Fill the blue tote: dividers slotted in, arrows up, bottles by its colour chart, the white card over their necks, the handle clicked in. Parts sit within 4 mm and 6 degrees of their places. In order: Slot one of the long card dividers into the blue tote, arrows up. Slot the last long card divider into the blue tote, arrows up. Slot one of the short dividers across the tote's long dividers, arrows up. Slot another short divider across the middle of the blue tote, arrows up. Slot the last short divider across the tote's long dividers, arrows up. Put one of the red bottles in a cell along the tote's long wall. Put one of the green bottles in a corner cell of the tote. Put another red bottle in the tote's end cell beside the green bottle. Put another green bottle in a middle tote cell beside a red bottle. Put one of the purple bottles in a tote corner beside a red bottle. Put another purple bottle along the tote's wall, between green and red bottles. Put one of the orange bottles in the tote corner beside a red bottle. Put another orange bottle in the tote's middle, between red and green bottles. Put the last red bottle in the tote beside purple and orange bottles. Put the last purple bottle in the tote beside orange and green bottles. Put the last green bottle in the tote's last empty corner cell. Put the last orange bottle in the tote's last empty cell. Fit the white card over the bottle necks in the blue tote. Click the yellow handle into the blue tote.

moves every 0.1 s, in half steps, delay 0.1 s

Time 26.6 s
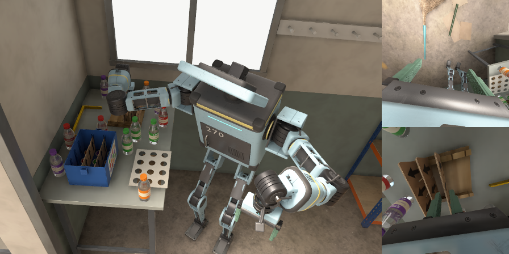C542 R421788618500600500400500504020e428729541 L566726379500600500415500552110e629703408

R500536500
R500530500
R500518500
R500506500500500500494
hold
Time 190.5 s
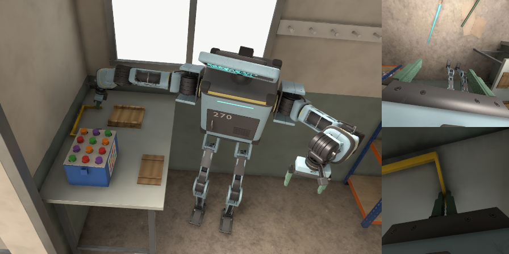C542 R372815635473596499500501600006e429719586 L618725422500600500403500524110e670703469

R538500499
R546500497
R548498498
R546498497
R539500498500500500520
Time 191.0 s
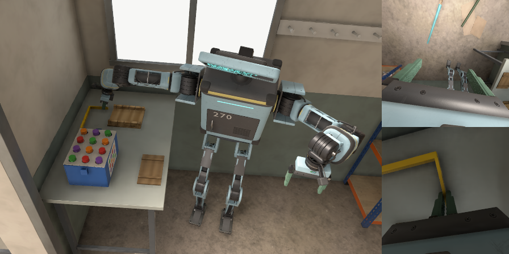C542 R384815634473596500500500600006e428715580 L618726422500600500403500524110e670703469

R524500499
hold
hold
R498496501
R500474500
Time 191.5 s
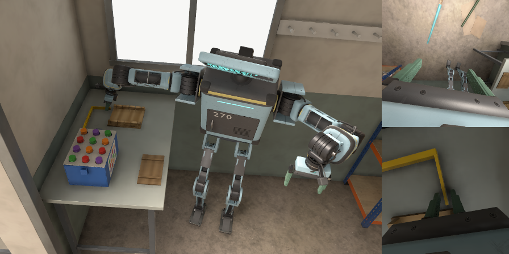C542 R387815634473596500500500600026e428714579 L618725422500600500403500524110e670703469

R498454496500496500500
R492452484505482493500
R484464472512464487503
R477478463515452486500
R474490457516448483500
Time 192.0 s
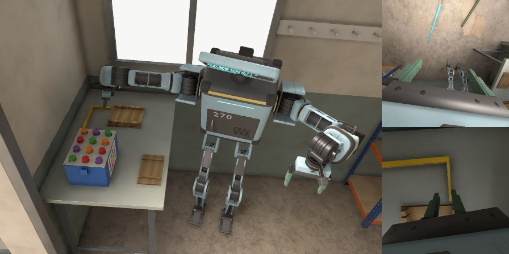C542 R384804629480598501476494597029e428712570 L618726422500600500403500524110e670703469

R473494455516446483500
R474494457518444482500
R474494457518444482500
R474494457518444482504
R472494458518446482500
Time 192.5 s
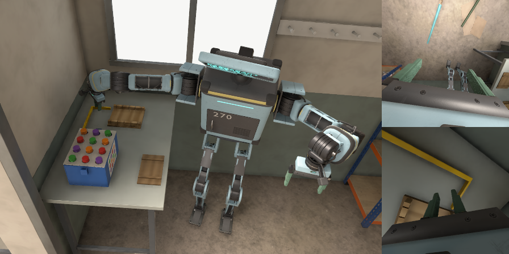C542 R377802618493599510433488573029e429713563 L618726422500600500403500524110e670703469

R472494458517446485505
R472494458516444483500
R473494460516446483500
R471494461517448485500
R472494463515452486500
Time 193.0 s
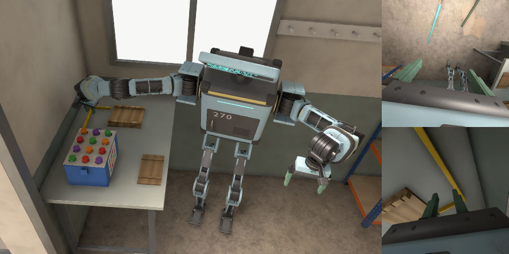C542 R368800606499597526403493522034e430718554 L618725422500600500403500524110e670703469

R479494468512460487500
R486496480509472491503
R493498490504486496500
R496500497502496499500
R500500500
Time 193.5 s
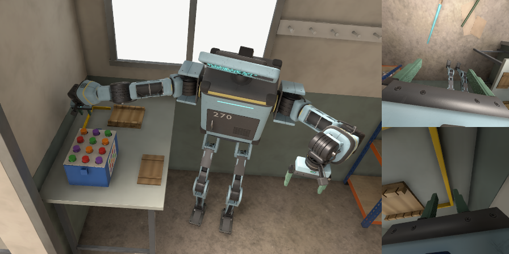C542 R365799601499594533400500499037e431721551 L618726422500600500403500524110e670703469

hold
hold
hold
R494520501500502500497
R488540504500502500494
R491550505
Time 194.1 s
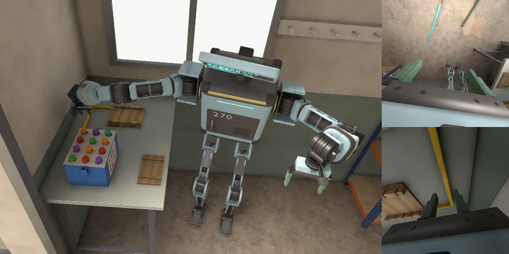C542 R364801600499594533400499500035e431722552 L618726422500600500403500524110e670703469

R496550502498500501497
R500546500
R502540499
R500524500
R500506500500500500472
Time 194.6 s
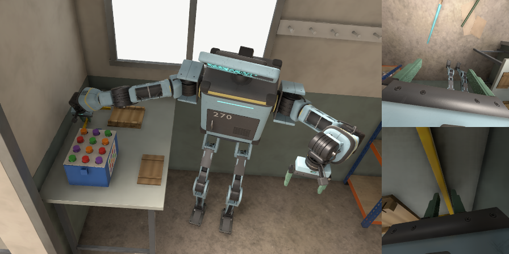C542 R363814601499595532400499500028e430732558 L618726422500600500403500524110e670703469

R500500500
hold
hold
hold
Re504508494
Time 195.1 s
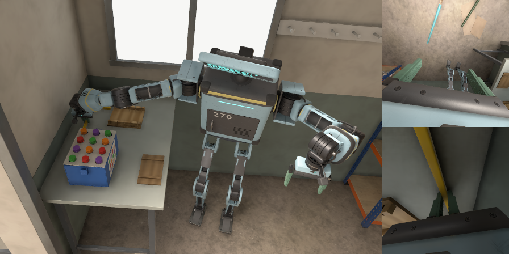C542 R363814601499595532400499500012e430732558 L618726422500600500403500524110e670703469

Re506520490
Re508528489
Re509530491
Re510530493
Re510530497
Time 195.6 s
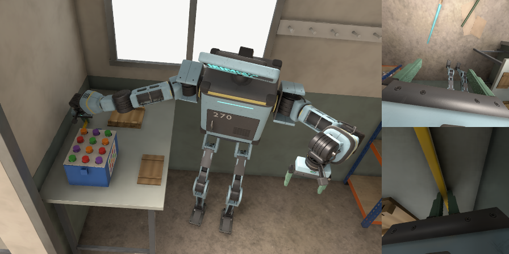C542 R363814601499595532400499500012e432740556 L618726422500600500403500524110e670703469

Re511530499
Re510532502
Re511532504
Re511532508
Re510530511
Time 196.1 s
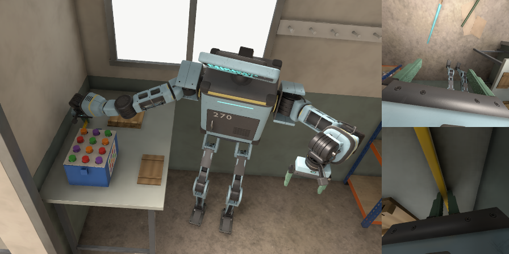C542 R363814601499595532400499500012e434746556 L618726422500600500403500524110e670703469

Re511528512
R500482500
R500456500
R500424500e497480477
R500400500e495472476
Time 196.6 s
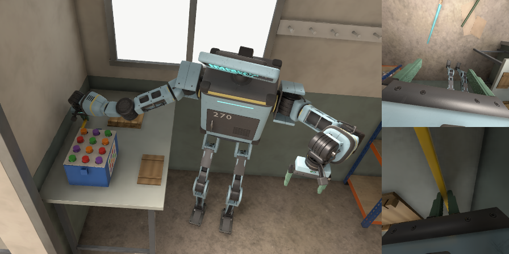C542 R363805601499595533400499500012e436749555 L618726422500600500403500524110e670703469

R500386500e492462479
R500384500
R501384497501500502500
R502384495
R508388476501500511500
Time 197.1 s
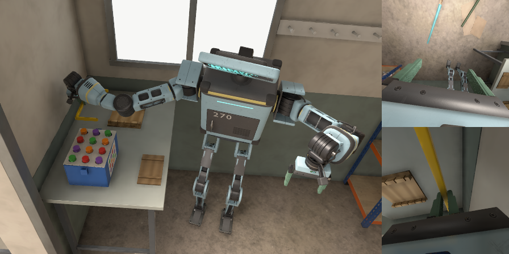C542 R364773600498594533400498500012e433737550 L618726422500600500403500524110e669703469

R515400454501500524500
R521422431500500536500e542514411
R526448415501502542500e560534402
R530464404502502548500e578548398
R532470399502502553500
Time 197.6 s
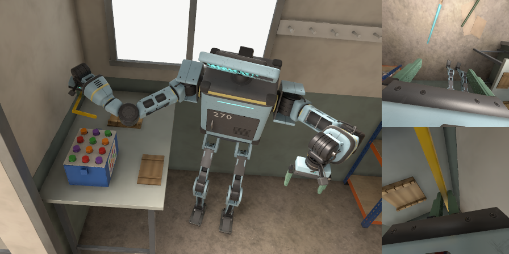C542 R369753581467588534407464501012e446742526 L618726422500600500403500524110e670703469

R537472396501500555500
R537472396500500554500
R537472396500502554500
R537472396501502555500
R539470395501502555500e620574489
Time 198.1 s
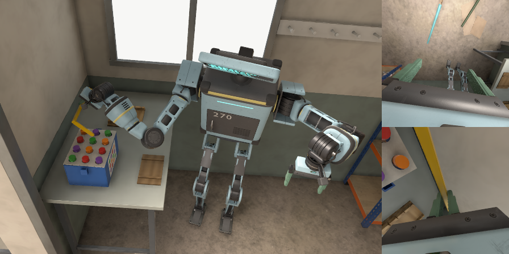C542 R379745552427558536438422501012e478759508 L618725422500600500403500524110e669703469

R541468394501502555500e612570504
R542470396501500555500
R542472393500500558500
R541492403500502554500
R534528418499502543500
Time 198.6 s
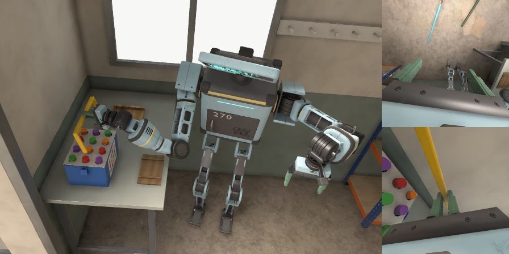C542 R391738523408513537486401501012e505775513 L618725422500600500403500524110e670703469

R521548444499500530500e524556557
R510552475501500515500e504546552
R503538496500500504500
R498518501
hold
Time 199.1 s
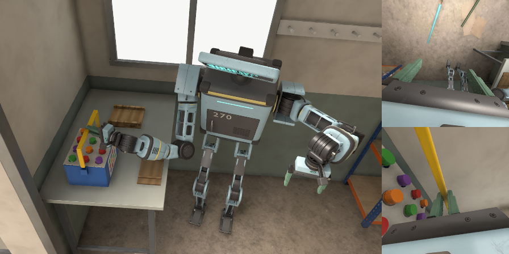C542 R394749515407500537500400501012e508785523 L618725422500600500403500524110e669703469

hold
hold
R501502502
R501506502
R500510500
R498510501501498502500
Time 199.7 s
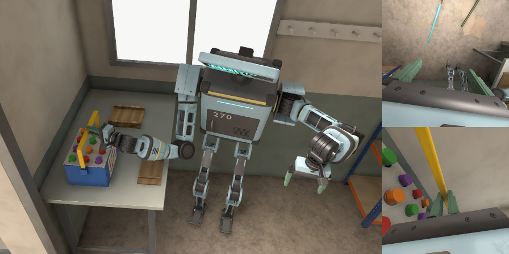C542 R394750515407500537500400501012e509785523 L618726422500600500403500524110e670703469

R498510501
R498510501
R498510501
R500512500
R500512500
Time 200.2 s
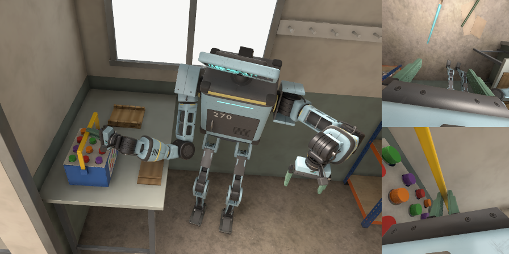C542 R394753515407500536501400500012e509786525 L618726422500600500403500524110e670703469

R500512500
R500510500500500500500
R500510500
R500510500
R500512500
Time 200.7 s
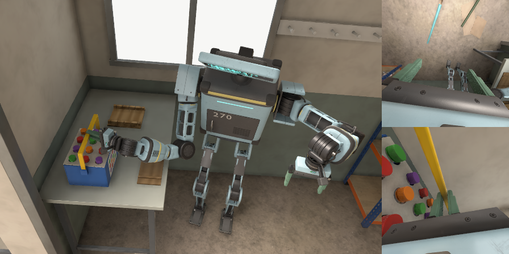C542 R394756515407500536500400500012e509788527 L618726422500600500403500524110e670703469

R500512500
R500510500
R500514500
R500518500
R500524500
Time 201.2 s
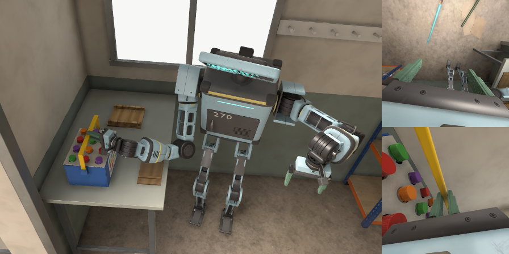C542 R394757515407499536502400500012e509788528 L618726422500600500403500524110e670703469

R497526499
R497502499499500498500
hold
hold
hold
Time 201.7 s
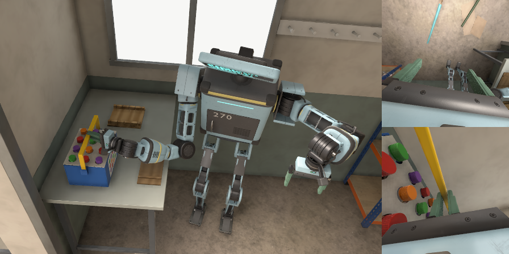C542 R394757515407499536501400500012e509788528 L618726422500600500403500524110e670703469

hold
hold
R500498500499500498500
R500496500
R500494500
hold
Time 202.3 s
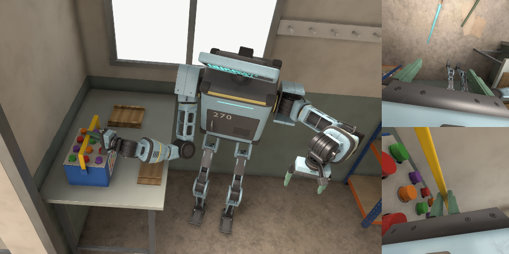C542 R394757515407500536500400500012e510788528 L618725422500600500403500524110e669703469

hold
R500500500
hold
hold
hold
R500500500500500500500
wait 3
R500500500500500500522
hold
hold
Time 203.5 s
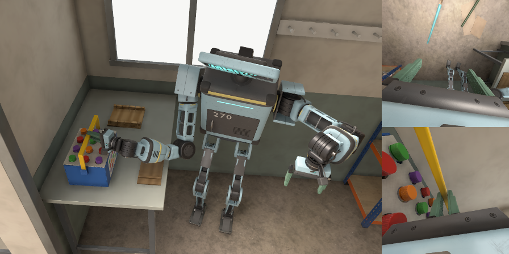C542 R394757515407500536500400500012e510788528 L618725422500600500403500524110e670703469

hold
R505500497
R526498489
R545486482500500500509e522506509
R545454482e502504508
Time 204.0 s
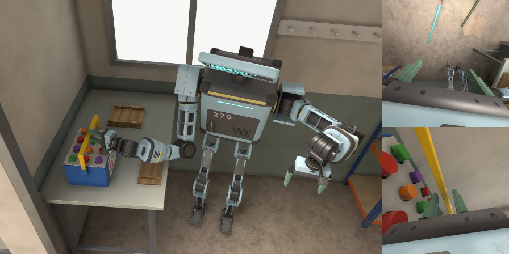C542 R398757514407500536500400500041e513788528 L618726422500600500403500524110e670703469

R532420488500500500511e490490485
R517398494
R507396496500500500506
R504414498
R502442499
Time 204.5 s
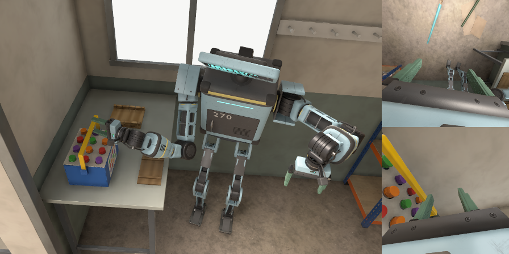C542 R404735511407500536500400500060e510783521 L618726422500600500403500524110e670703469

R500470500
hold
hold
hold
hold
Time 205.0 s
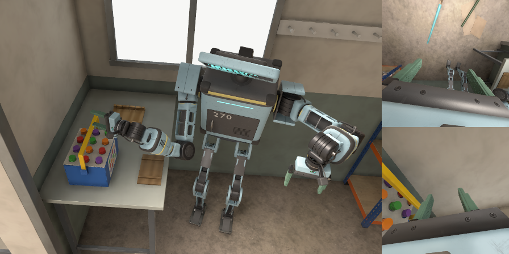C542 R404728511407500536500400500060e508780517 L618726422500600500403500524110e670703469

hold
hold
hold
hold
hold
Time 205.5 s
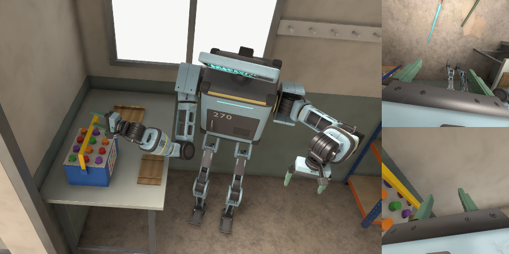C542 R404728511407500536500400500060e508780517 L618725422500600500403500524110e670703469

done
